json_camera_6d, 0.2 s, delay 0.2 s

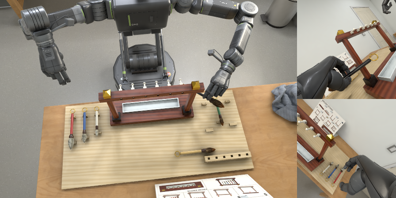R -324 -96 888, 1 40 91, 27 88 -39, 40, tips 15 19 124, 24 75 125, 6 74 125, -10 40 66, -21 39 59. L 265 -12 1045, -43 81 40, 32 -27 91, 7, tips 16 -37 123, 22 -59 124, 4 -59 122, -10 -40 66, -22 -39 60. Base. Camera 1090, -2 -41 -91
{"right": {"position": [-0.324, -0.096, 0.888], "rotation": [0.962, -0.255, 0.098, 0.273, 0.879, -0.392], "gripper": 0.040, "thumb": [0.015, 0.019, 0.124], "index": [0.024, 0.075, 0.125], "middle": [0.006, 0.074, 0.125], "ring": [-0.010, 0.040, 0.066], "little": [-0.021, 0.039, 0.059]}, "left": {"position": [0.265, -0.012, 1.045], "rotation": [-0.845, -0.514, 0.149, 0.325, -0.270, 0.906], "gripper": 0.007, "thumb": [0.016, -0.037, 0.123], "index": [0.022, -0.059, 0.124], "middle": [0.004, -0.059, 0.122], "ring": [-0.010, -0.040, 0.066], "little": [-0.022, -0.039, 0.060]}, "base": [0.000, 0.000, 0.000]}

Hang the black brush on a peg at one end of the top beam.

{"right": {"position": [-0.324, -0.096, 0.888], "rotation": [0.962, -0.256, 0.097, 0.273, 0.878, -0.393], "gripper": 0.040, "thumb": [0.015, 0.019, 0.124], "index": [0.024, 0.074, 0.125], "middle": [0.006, 0.074, 0.125], "ring": [-0.010, 0.040, 0.066], "little": [-0.021, 0.039, 0.059]}, "left": {"position": [0.239, -0.038, 1.032], "rotation": [-0.836, -0.519, -0.175, -0.117, -0.143, 0.983], "gripper": 0.000, "thumb": [0.017, -0.048, 0.119], "index": [0.022, -0.054, 0.122], "middle": [0.004, -0.055, 0.120], "ring": [-0.009, -0.040, 0.066], "little": [-0.021, -0.039, 0.060]}, "base": [0.000, 0.000, 0.000]}
